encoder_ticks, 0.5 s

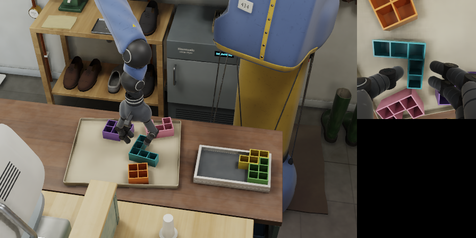R joints 115 29 -126 106 -61 15 -118, 750 -152 70, -1 0 -100, 22 -98 0, 44, tips 0 -34 177, 15 33 178, -15 33 178. Torso joints 698. Base. Camera 1671 592 1266, -62 -39 -68, -53 85 1
3356,2374,609,3259,1349,2214,705,44,0,-34,177,15,33,178,-15,33,178,698,0,0,2048

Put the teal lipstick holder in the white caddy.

3351,2370,608,3256,1351,2209,705,45,0,-34,177,15,33,178,-15,34,178,698,0,0,2048
